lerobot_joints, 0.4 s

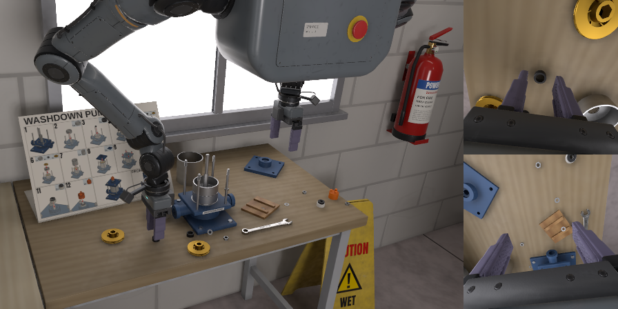R joints 70 53 -107 109 -62 -22 53, 362 -273 986, 0 -1 -100, -100 0 0, 94. L joints 56 29 -124 90 -38 -29 56, 282 178 813, 0 0 -100, 100 1 0, 40. Torso joints 646. Base. Camera -747 577 1570, 78 -47 -42, -48 -87 9
{"right_j1.pos": 70.3, "right_j2.pos": 53.1, "right_j3.pos": -107.3, "right_j4.pos": 109.4, "right_j5.pos": -62.2, "right_j6.pos": -21.9, "right_j7.pos": 52.7, "right_grip.pos": 100, "left_j1.pos": 55.7, "left_j2.pos": 29.2, "left_j3.pos": -123.8, "left_j4.pos": 89.9, "left_j5.pos": -37.8, "left_j6.pos": -29.3, "left_j7.pos": 56.2, "left_grip.pos": 43, "t1.pos": 646.0, "forward.pos": 0.0, "left.pos": 0.0, "turn_left.pos": 0.0}

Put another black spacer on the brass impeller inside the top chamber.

{"right_j1.pos": 70.3, "right_j2.pos": 53.1, "right_j3.pos": -107.3, "right_j4.pos": 109.5, "right_j5.pos": -62.2, "right_j6.pos": -21.9, "right_j7.pos": 52.7, "right_grip.pos": 100, "left_j1.pos": 53.2, "left_j2.pos": 28.3, "left_j3.pos": -122.8, "left_j4.pos": 86.1, "left_j5.pos": -36.3, "left_j6.pos": -28.7, "left_j7.pos": 53.2, "left_grip.pos": 43, "t1.pos": 645.7, "forward.pos": 0.0, "left.pos": 0.0, "turn_left.pos": 0.0}
